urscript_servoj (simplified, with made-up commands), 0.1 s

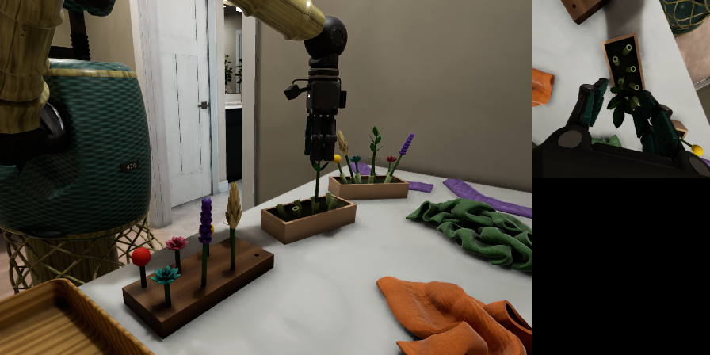R joints 139 8 47 91 -39 -67 22, 733 69 189, 2 -3 -100, -51 86 -3, 53. Torso joints 476. Camera 945 -607 334, -43 85 -29, 89 46 2
servoj([2.4206, 0.1390, 0.8147, 1.5920, -0.6791, -1.1773, 0.3836])
rq_move(134)
set_torso([0.476])

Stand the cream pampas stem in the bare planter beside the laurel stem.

servoj([2.4460, 0.1429, 0.8299, 1.5613, -0.6565, -1.2292, 0.3654])
